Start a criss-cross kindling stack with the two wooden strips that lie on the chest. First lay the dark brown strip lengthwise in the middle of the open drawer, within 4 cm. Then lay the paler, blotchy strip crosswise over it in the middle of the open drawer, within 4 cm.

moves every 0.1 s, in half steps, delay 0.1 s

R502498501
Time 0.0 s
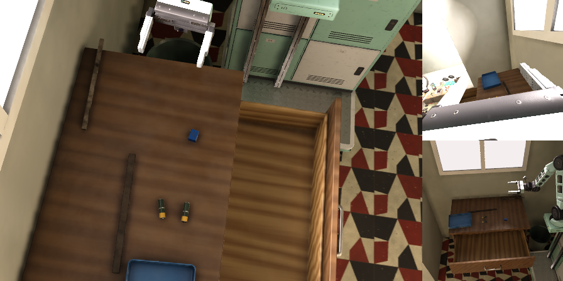C567 R496710378477507403403499523110e541630459

hold
R504502500501498503500
R510506498504494506500
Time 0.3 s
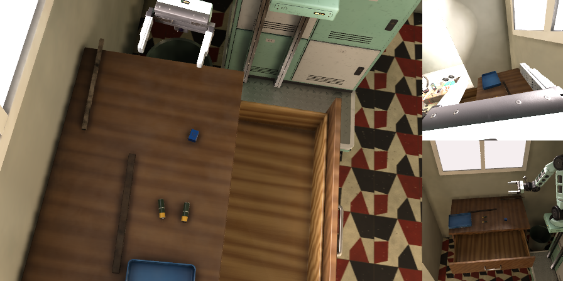C567 R496710378477507403403498523110e541630459

R516510495508490511500
R520516492511488514500
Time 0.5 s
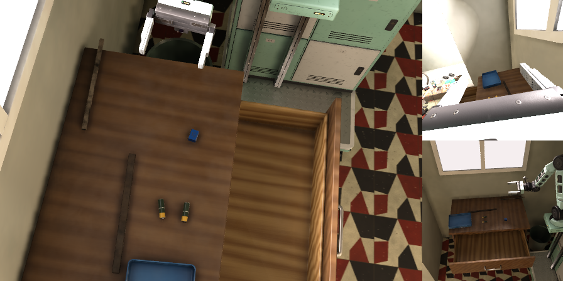C567 R498712378480509402402495519110e541631459

R525522490513482518500
R530528490516478522500e487506503
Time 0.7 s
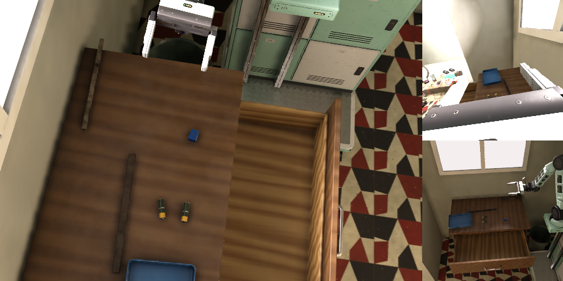C567 R500714377485512402402488513110e540631458

R533532492519474525500e487506504
R537538494519470530500e484508501
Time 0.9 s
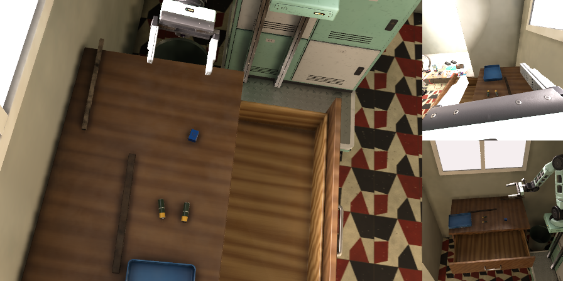C567 R503717376492517402402479504110e539632459

R539544498519466537500e484508496
R542550501521462542500e481510497
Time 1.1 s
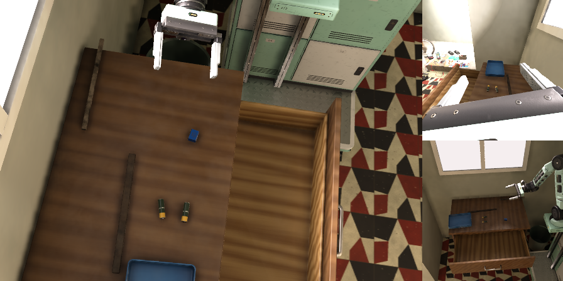C567 R506722375501523403406467491110e537633458

R545554505521458547500e479510498
R542558510520452548500e477512497
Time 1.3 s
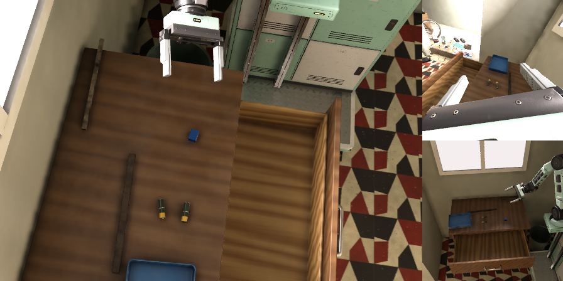C567 R511727375510531406415454475110e535634458

R539562515520448553500e478514495
R533566523517444558500e478516495
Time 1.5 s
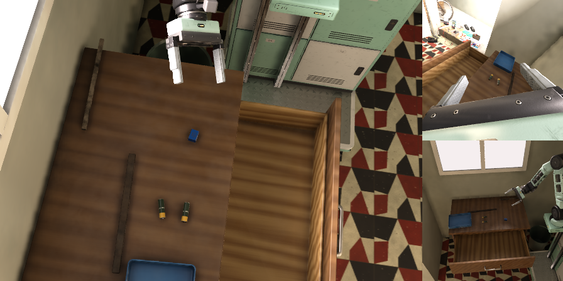C567 R515734377521541411430442458110e532635458

R526568529516438562500e476516494
R519572534512434564500e473518495
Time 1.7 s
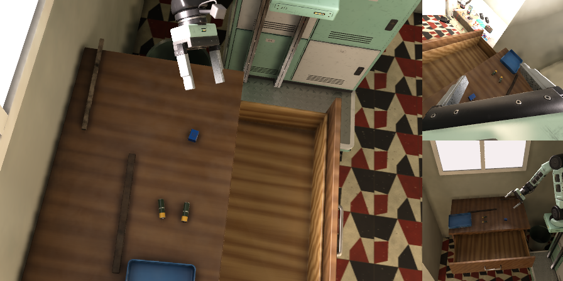C567 R517741379529551419454432442110e530637457

R508572538510430568500e473518495
R497572541508426569500e473520495
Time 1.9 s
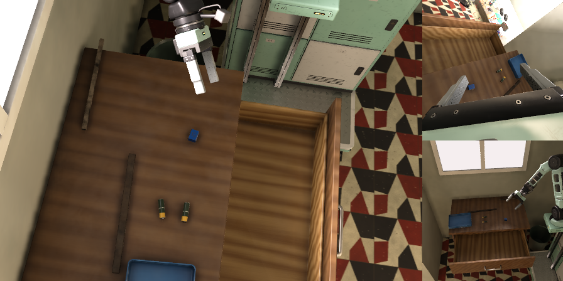C567 R518748383534561428486428432110e527639457

R485572542506420572500e472520493
R473570540503416573500e472522493
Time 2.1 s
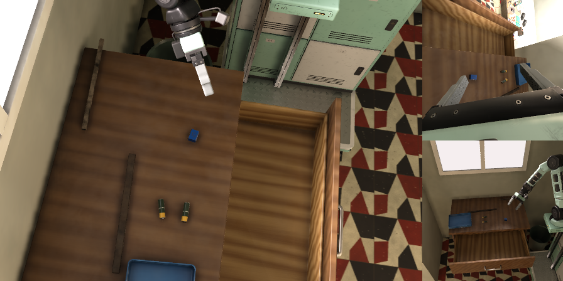C567 R517756387536571439523430432110e524641456

R461566536500412574500e473522491
R448560532498410575500e475522492
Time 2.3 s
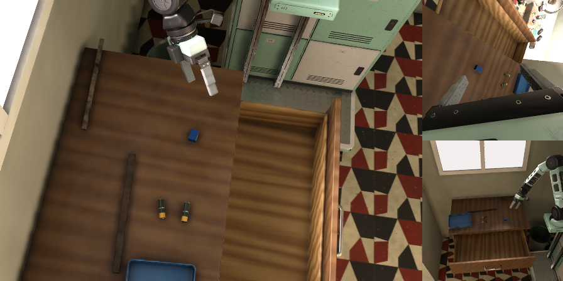C567 R513763391533580450559441445110e521643456

R438556525496408574500e473524491
R430550514495406572500e473524491
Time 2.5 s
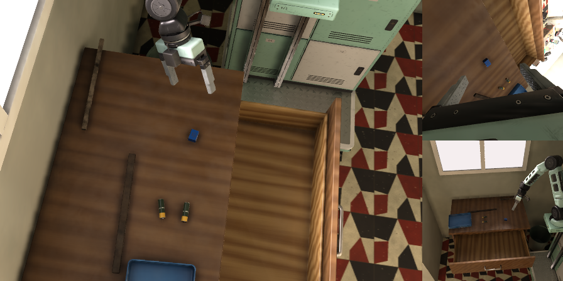C567 R507769393526587458586459470110e518646455

R422542503495404572500e473526491
R419532492492404572500e476524490
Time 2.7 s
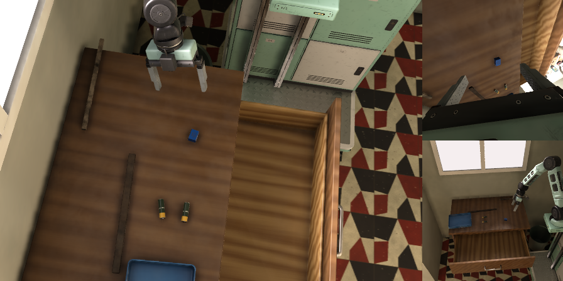C567 R498773394517592464598482502110e515649454

R420524482491404571500e478524491
R421518471493404571500e478526491
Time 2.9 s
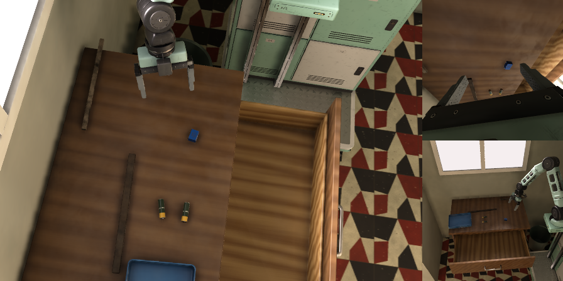C567 R490776392506593465593507535110e513651454

R423512461494404569500e476528490
R430504453492406568500
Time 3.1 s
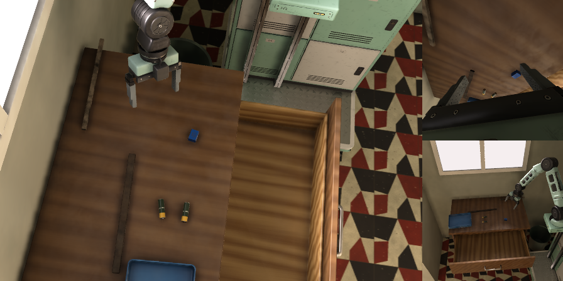C567 R482778388496593463572528563110e510654453

R437496448491408567500
R449492442491412565500
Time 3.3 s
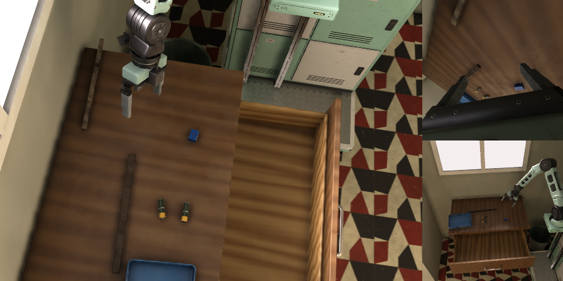C567 R475778383488590457540544581110e508657452

R458488438492416563500
R467484436491420563500
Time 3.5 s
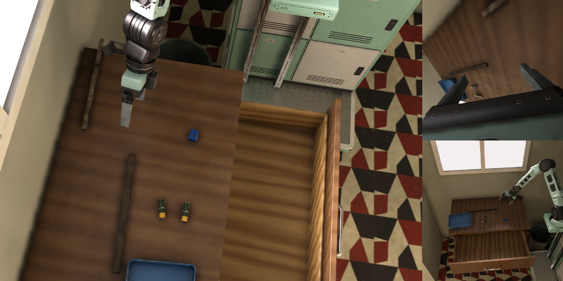C567 R471777376482585451504551586110e506659451

R475482438492424559500
R485482441492426556500
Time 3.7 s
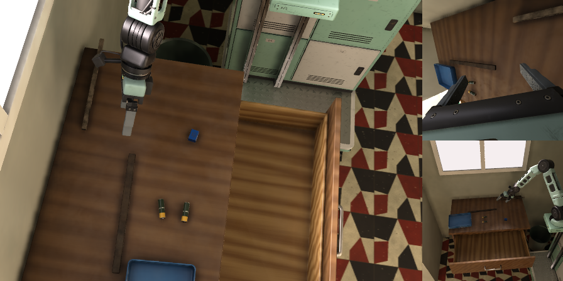C567 R468776370479580443470550581110e504662451

R493482443491432554500
R501482449490436551500
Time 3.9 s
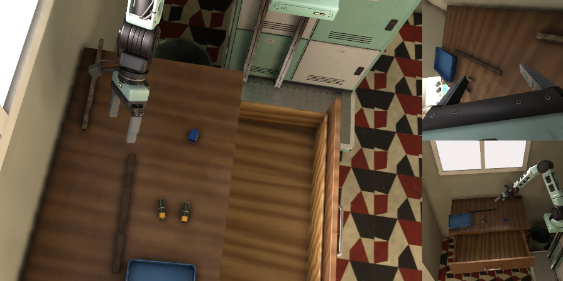C567 R466774364480574436442544569110e502665451

R507480452491442549500
R509482460492448543500
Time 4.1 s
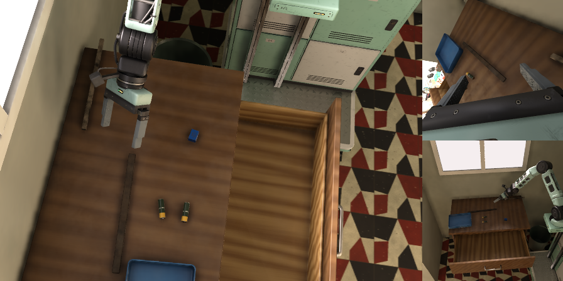C567 R467772359482569429422534553110e501666450

R515484463492452538500
R514488469492458534500e489518499
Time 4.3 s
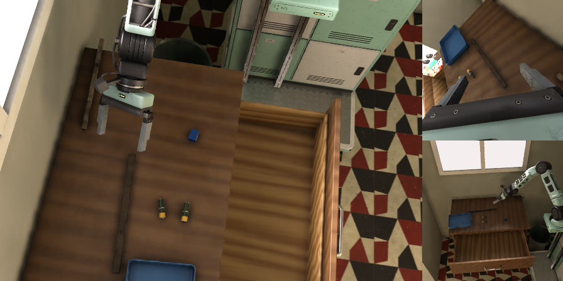C567 R468771355486564425410524538110e500668449

R515490474493464532500e492516498
R514490480493468528500
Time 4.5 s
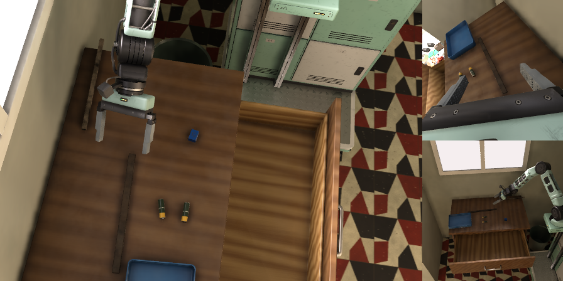C567 R469770352489561422404514525110e500670449

R513490484494474521500
R511492488495480518500
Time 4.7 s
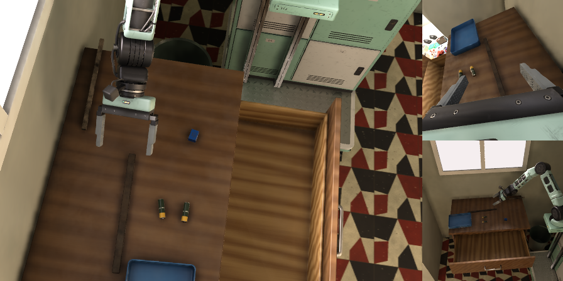C567 R470769350492558419401506515110e499671449

R510494489498486513500
R507496495498490508500
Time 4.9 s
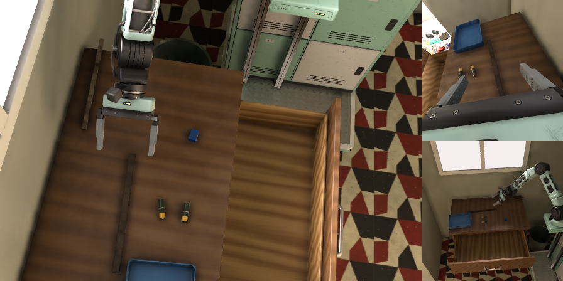C567 R471769349493557418400501509110e499671448

hold
hold
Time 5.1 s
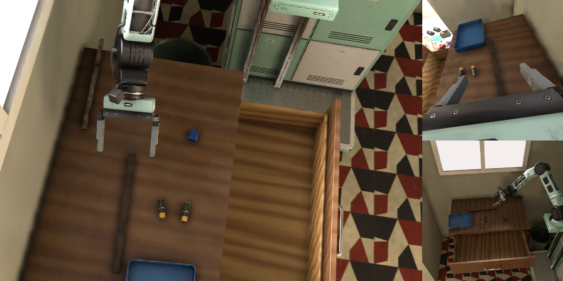C567 R472769349494557418400500507110e499671448

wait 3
R504496502
hold
R504496502
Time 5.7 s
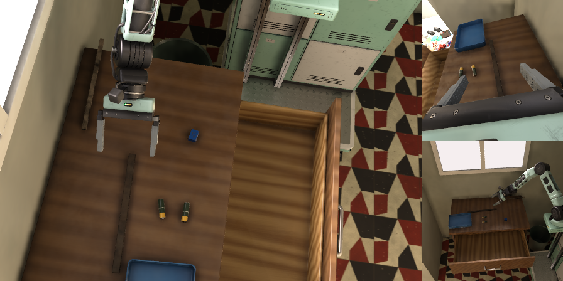C567 R472769349494557418400500507110e499671448

hold
hold
R501504494500500500460
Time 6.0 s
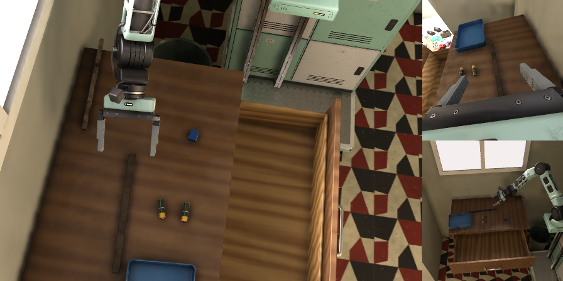C567 R472769349494557418400500507110e499671448

R502512483500500500460
R500528464500500500460
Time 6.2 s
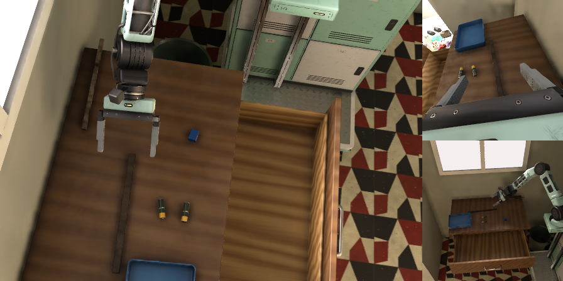C567 R472770347494557418400500507110e498672447

R499544448e481552461
R499558432e481568450
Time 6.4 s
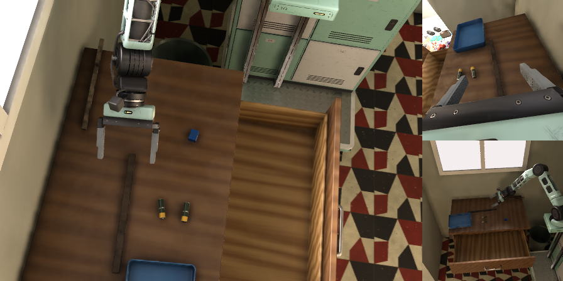C567 R472774342495557418400500507096e497677443

R496562424500500500460e485576441
R497558427500500500480e492572440
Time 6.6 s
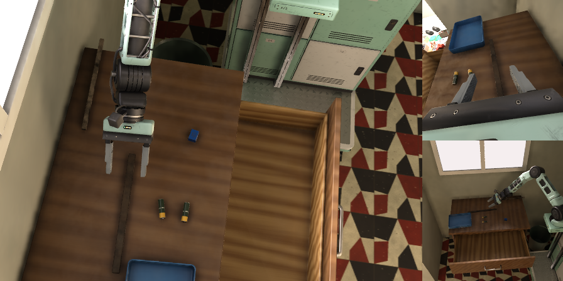C567 R471781335495557418400501507070e495685437

R496552437e496566446
R498536456e498548463
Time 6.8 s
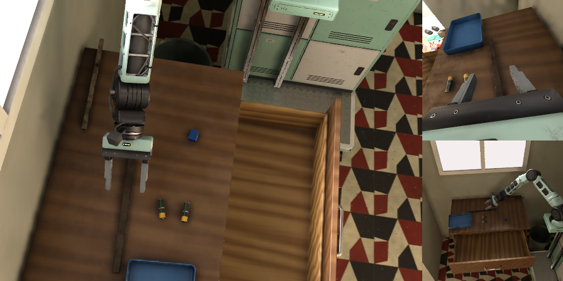C567 R471787328495557418400501507070e495691431

R500522473
R501508489
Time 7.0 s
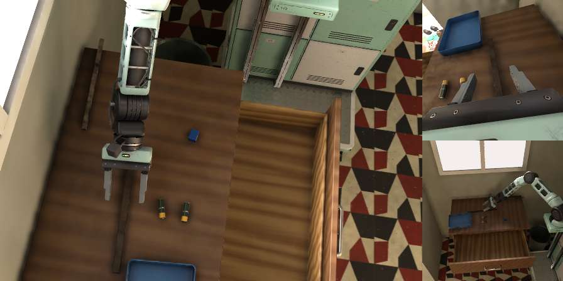C567 R471789325495557418400501507070e495695429

hold
hold
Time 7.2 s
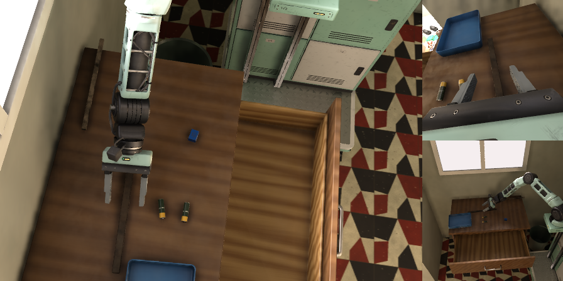C567 R470790324495557418400500507066e495696428

R502496501
hold
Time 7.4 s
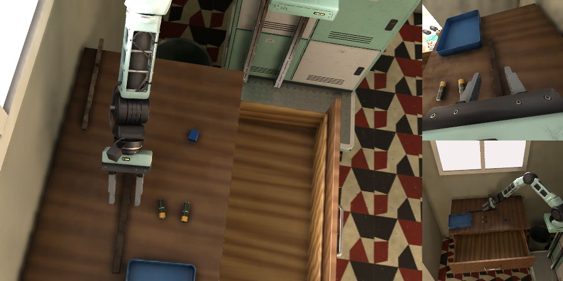C567 R470790324495557418400500507050e495696428

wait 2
R503502499
R502510496
R500522491
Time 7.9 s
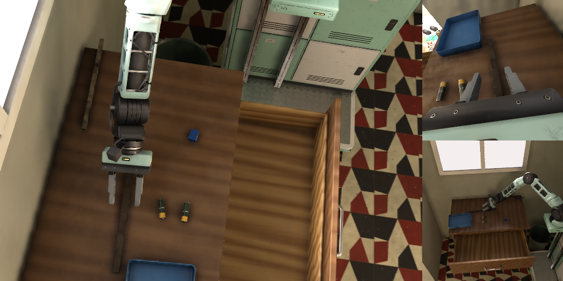C567 R471791324495557418400500507050e495696428

R499530488
R500532487
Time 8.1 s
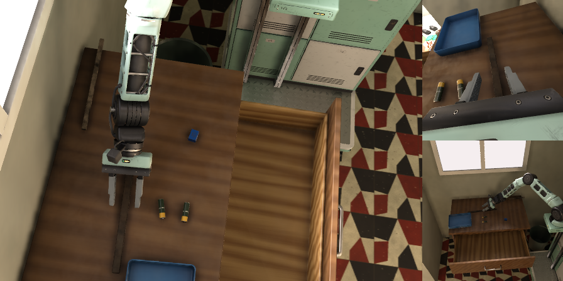C567 R470793323495557418400500507050e495699426

R501526489
R501516494
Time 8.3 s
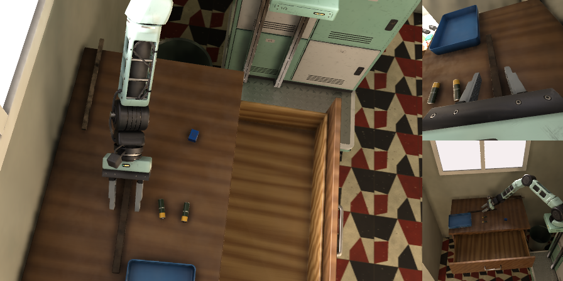C567 R470797321495557418400501507050e495702425

R501508498499500502500
hold
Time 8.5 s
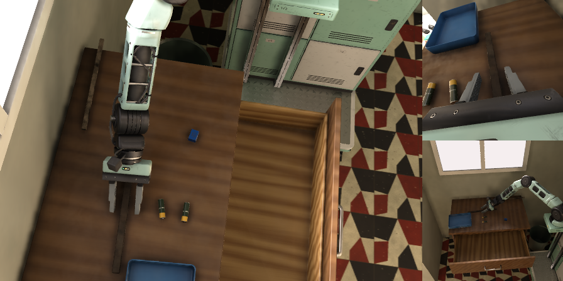C567 R470798321495557418400500507050e495704424

hold
hold
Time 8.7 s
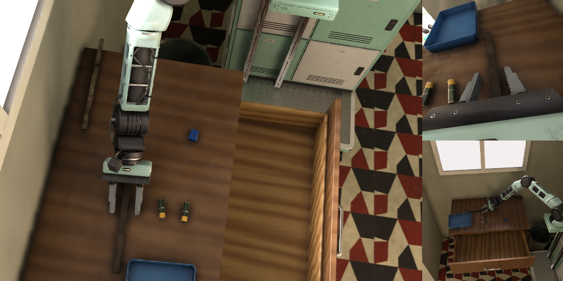C567 R470799321494557418400500507050e495704424

R502496501500500500460
R502496501500500500460
R502498501500500500460
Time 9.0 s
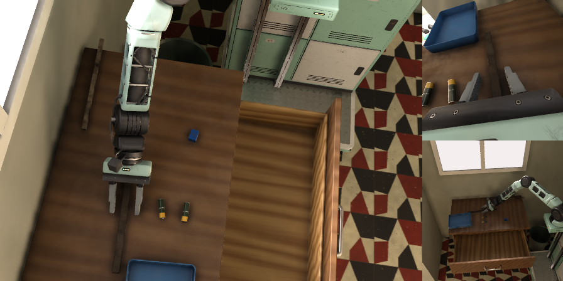C567 R470799321494557418400500507050e495704424

R502498501
hold
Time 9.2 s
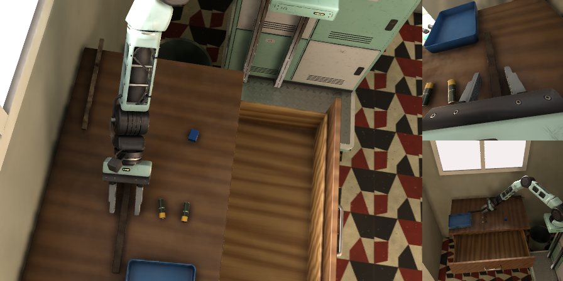C567 R470799321494557418400500507030e495704424

R502496501500500500470
hold
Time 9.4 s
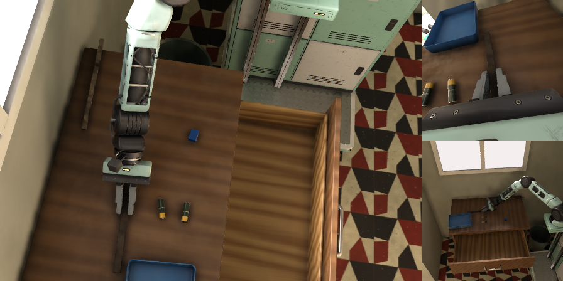C567 R470799321494557418400500507017e495704424

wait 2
R502490501
R504480502
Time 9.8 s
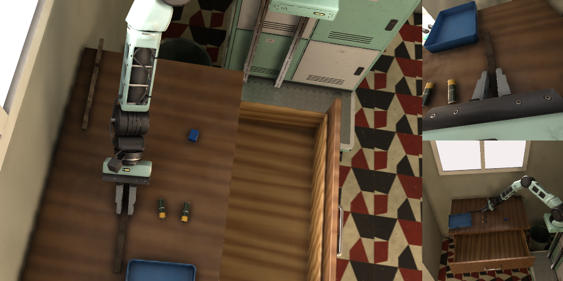C567 R470799320494557418400500507017e495704424

R508464502e499476511
R517454502e503462513
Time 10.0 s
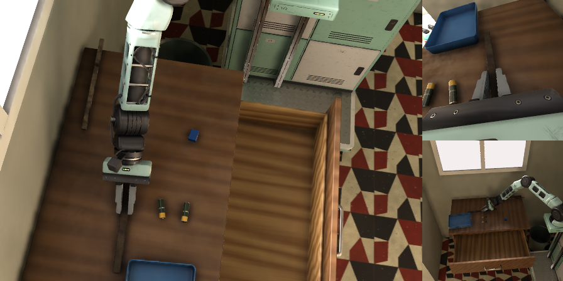C567 R470797321494557418400500507017e495701425

R537450503e518440491
R561454504e541418463
